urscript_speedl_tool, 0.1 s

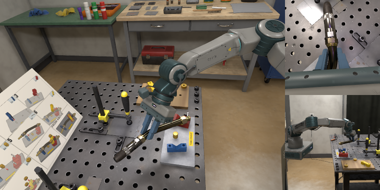R -24 505 427, -42 84 -35, -65 0 76, 22. Base. Camera 626, -5 62 78, 100 8 0

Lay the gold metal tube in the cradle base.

speedl(in_tool([-0.090, -0.039, -0.056, 0.39, 0.00, -0.62]), a=5)
rq_move(254)
set_base([0.000, 0.000, 0.00])
